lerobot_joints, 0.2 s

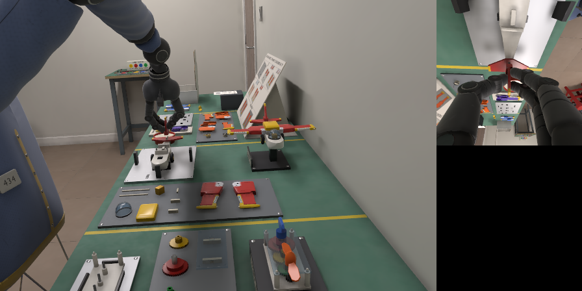R joints 130 9 -97 115 -44 28 31, 488 294 96, -7 41 -91, -100 -7 5, 0, tips 0 -12 176, 15 10 178, -15 10 178. Torso joints 341. Base. Camera 728 -858 398, -6 95 -32, 100 4 -6
{"j1.pos": 130.1, "j2.pos": 8.9, "j3.pos": -97.2, "j4.pos": 115.0, "j5.pos": -43.6, "j6.pos": 27.9, "j7.pos": 30.7, "grip.pos": 0, "thumb_x.pos": 0.0, "thumb_y.pos": -12.1, "thumb_z.pos": 175.6, "index_x.pos": 15.2, "index_y.pos": 10.3, "index_z.pos": 177.6, "middle_x.pos": -15.2, "middle_y.pos": 10.2, "middle_z.pos": 177.6, "t1.pos": 340.9, "forward.pos": 0.0, "left.pos": 0.0, "turn_left.pos": 0.0}

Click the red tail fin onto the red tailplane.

{"j1.pos": 129.2, "j2.pos": 8.8, "j3.pos": -97.4, "j4.pos": 114.3, "j5.pos": -43.4, "j6.pos": 29.0, "j7.pos": 30.2, "grip.pos": 0, "thumb_x.pos": 0.0, "thumb_y.pos": 0.0, "thumb_z.pos": 170.3, "index_x.pos": 15.2, "index_y.pos": 0.2, "index_z.pos": 173.4, "middle_x.pos": -15.2, "middle_y.pos": 0.5, "middle_z.pos": 173.7, "t1.pos": 340.9, "forward.pos": 0.0, "left.pos": -0.1, "turn_left.pos": 0.0}
